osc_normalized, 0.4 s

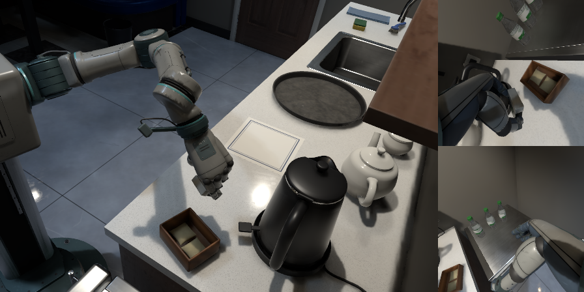R 498 -72 297, 33 58 -75, 70 -68 -21, 93, tips 15 -10 122, 21 103 119, 4 105 123, -13 105 119, -28 101 98. L 599 301 117, -1 30 -95, -96 25 9, 19, tips 15 -18 122, 16 -72 123, 7 -33 70, -8 -29 64, -17 -31 57. Camera 925 -83 673, -48 58 -65, 71 70 11

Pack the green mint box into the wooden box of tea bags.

[0.000, 0.000, 0.000, 0.000, 0.000, 0.000, -1.00, 0.000, 0.000, 0.000, 0.000, 0.000, 0.000, 0.000, 0.000, 0.000, 0.000, 0.000, 0.000, 0.000, 0.000, 0.000, 0.158, -0.313, -0.085, 0.395, -0.142, 0.148, 0.92, 0.000, 0.000, 0.000, 0.000, 0.000, 0.000, 0.000, 0.000, 0.000, 0.000, 0.000, 0.000, 0.000, 0.000, 0.000]
